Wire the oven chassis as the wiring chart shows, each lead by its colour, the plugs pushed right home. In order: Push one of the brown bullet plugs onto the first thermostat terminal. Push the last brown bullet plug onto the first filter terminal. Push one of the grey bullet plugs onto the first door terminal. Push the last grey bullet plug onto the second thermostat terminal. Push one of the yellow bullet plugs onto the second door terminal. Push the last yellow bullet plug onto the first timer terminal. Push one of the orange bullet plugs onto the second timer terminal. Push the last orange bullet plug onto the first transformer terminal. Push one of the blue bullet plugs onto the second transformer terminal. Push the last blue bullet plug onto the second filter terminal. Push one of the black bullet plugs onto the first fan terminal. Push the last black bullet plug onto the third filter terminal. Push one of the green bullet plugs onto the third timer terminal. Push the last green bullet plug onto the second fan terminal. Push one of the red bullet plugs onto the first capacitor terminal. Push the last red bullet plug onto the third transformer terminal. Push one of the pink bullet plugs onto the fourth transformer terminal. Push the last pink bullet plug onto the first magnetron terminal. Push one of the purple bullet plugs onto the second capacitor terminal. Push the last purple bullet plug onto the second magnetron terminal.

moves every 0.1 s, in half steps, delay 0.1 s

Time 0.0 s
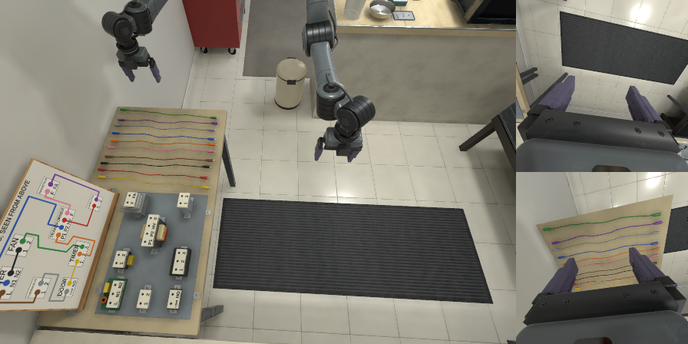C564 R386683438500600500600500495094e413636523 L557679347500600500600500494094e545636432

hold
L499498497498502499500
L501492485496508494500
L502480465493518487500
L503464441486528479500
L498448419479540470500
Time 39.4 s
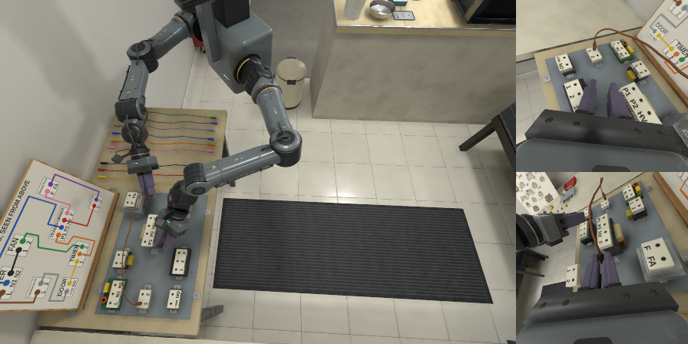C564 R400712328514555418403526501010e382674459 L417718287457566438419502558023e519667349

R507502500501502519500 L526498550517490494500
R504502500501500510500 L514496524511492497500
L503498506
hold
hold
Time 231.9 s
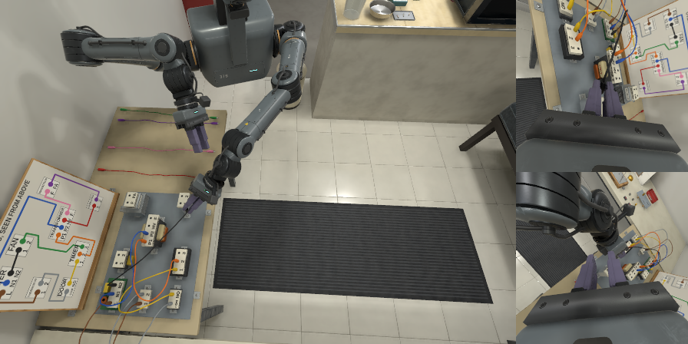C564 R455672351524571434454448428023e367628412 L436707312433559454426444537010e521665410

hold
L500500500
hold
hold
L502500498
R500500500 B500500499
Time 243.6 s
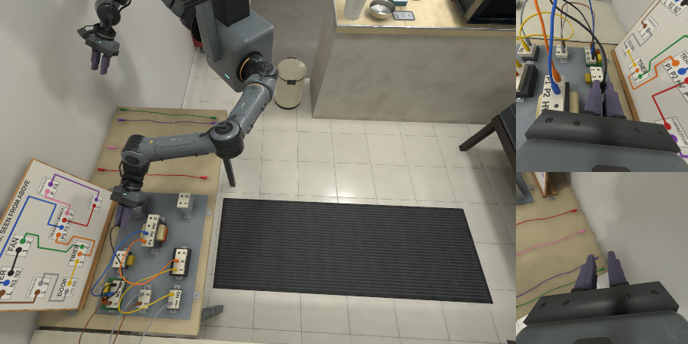C564 R342676442453577457412465534023e361623543 L378715297473548417405498530010e470665355

L502508489
hold
hold
hold
hold
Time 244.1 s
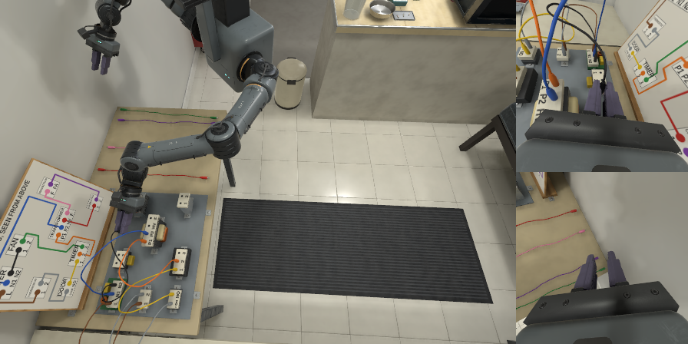C564 R342676442453577457412466534023e361623543 L378717295474548416404499530010e470666355

hold
hold
hold
hold
hold
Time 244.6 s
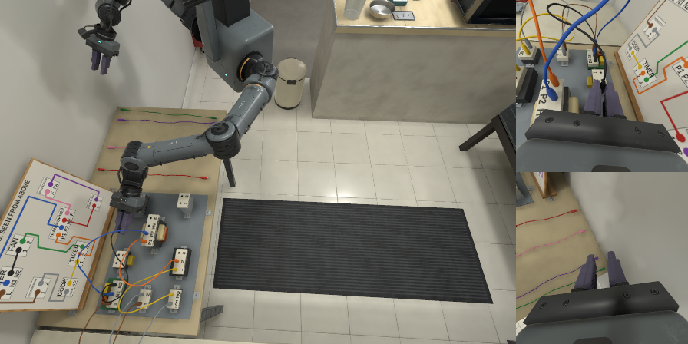C564 R342676442453577457412466534023e361623543 L378717295474548416404499530010e470666355

hold
hold
hold
hold
hold
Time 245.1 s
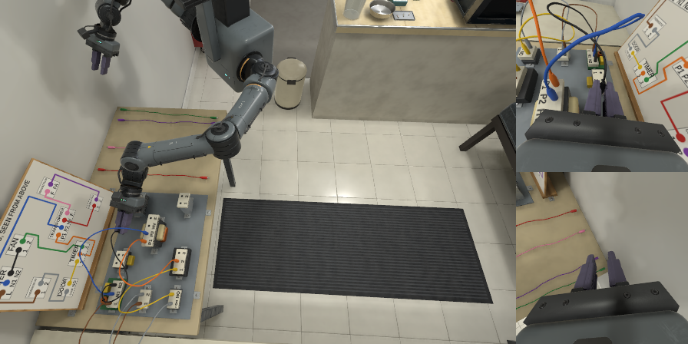C564 R342676442453577457412466534023e361623543 L378717295474548416404499530010e470666355

hold
L492506476498500499500
L485514451497500501500
L481518442
L481518442497502501500
L481516442
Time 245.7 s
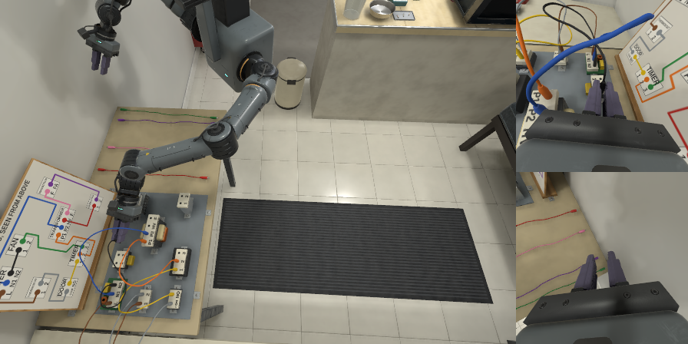C564 R342676441453577457412466534023e361623543 L375720285474547416404500529010e465669357

L482518445
L484524456
L489532466
R500500500 L492528480
L496518492
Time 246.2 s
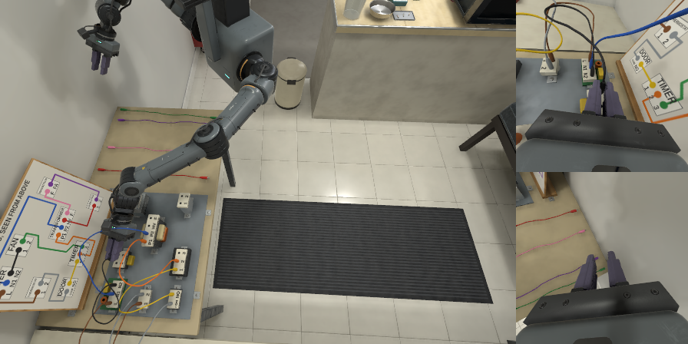C564 R342676441453577457412466534023e361623543 L371726273474546415405500530010e458675360

L499512497
L501512498
L501518503
L501524506
L501524506
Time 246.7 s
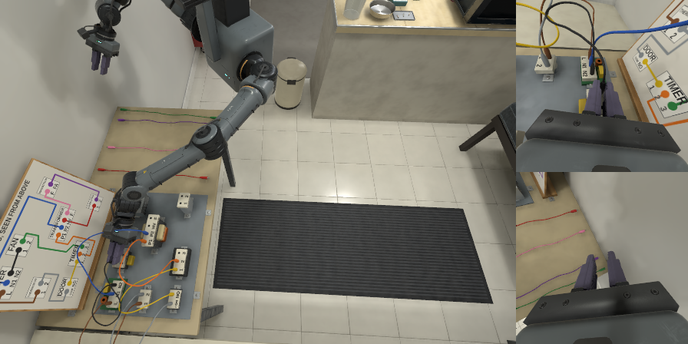C564 R342676441453577457412466534023e361623543 L371730272473546415405500530010e457677361

L501520506
R501500503
hold
L501520506
L502528508
L503536509
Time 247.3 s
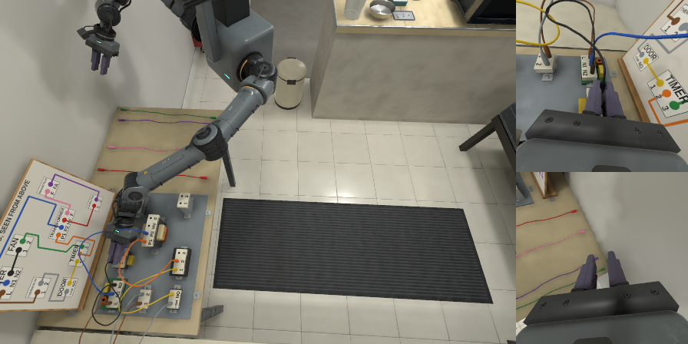C564 R342676441453577457412466534023e361623543 L371731272473544414404499529010e457678361

L502532511
L502534511
hold
L503532509
L503522507
L501510503
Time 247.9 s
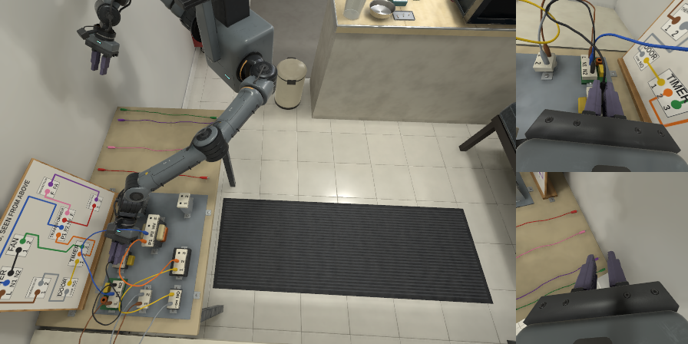C564 R342676441453577457412466534023e361623543 L371731272473543414404499529010e458679360

L500504500505502496500e487494506
L500498500
hold
L500498500
hold
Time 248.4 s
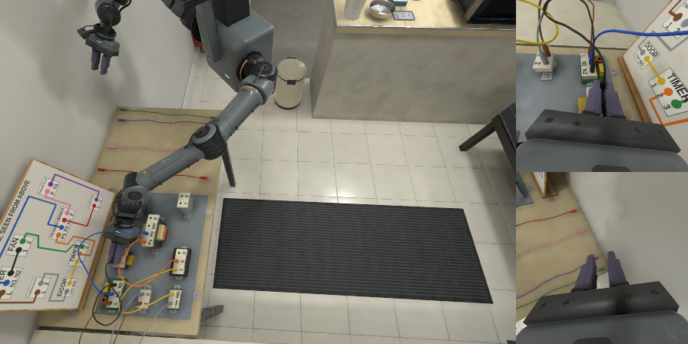C564 R342676441453577457412466534023e361623543 L371731272473546415405500530010e456678361

hold
L500500500
L500502500500500500513
hold
hold
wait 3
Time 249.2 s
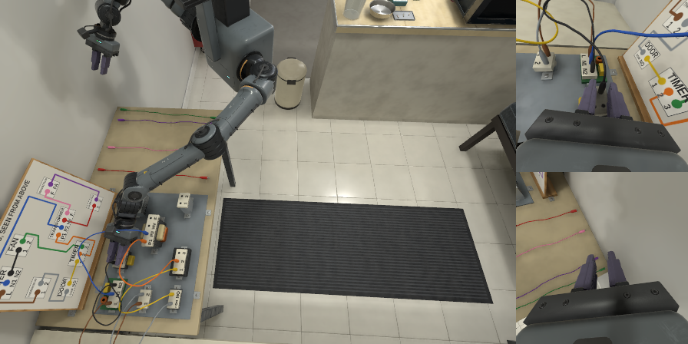C564 R342676441453577457412466534023e361623543 L371732272473546415405500530023e456678361

hold
L502492508
L507482519
L510468531
L512462544
L493454565
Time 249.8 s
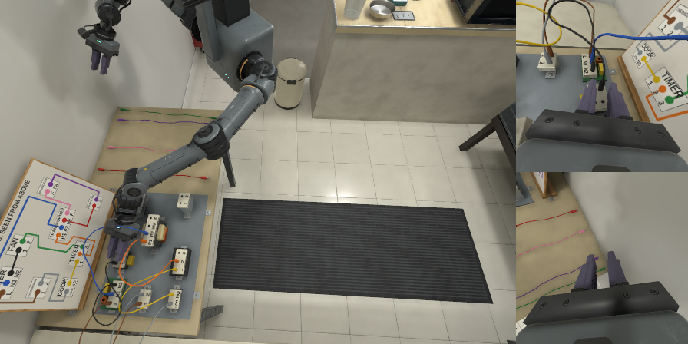C564 R342676441453577457412466534023e361623543 L372726277473546415405500530023e462672358

L470452584
L460452591
R499502502502500501500 L463452591
R499512502511492505500 L488452583499508494500
R499524502518484509500 L512452573498518489500
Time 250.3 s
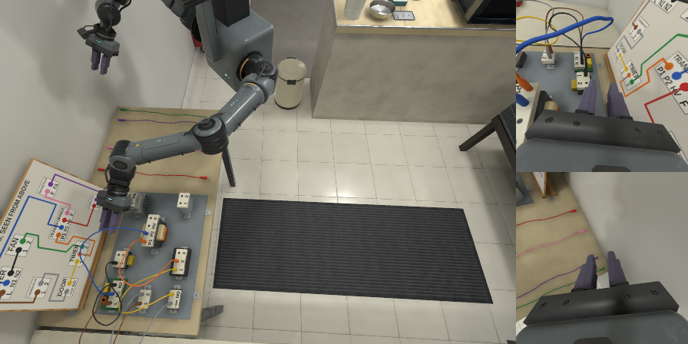C564 R342676442453578458412464532023e361623542 L365713300472546415405500532023e460664360

R499526502518482509500 L527468564497526486500e554464481
R498524503519484508500 L529484561497532486500e566470477
R497522505517484507500 L531498562499534487500e569480476
R498520503516486506500e511486491 L533506566502534487500
R499518504516486506500e520478492 L538510569503534488500
